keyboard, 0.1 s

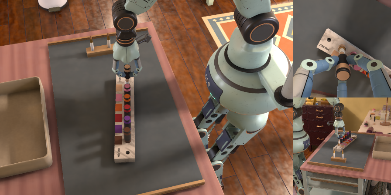R -54 946 842, 0 100 0, 10 0 -99, 16, tips 0 -15 146, 15 9 146, -13 8 146. Base. Camera 1073, 1 79 61, 100 -2 0

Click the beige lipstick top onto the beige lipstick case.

> a1 f5 z3
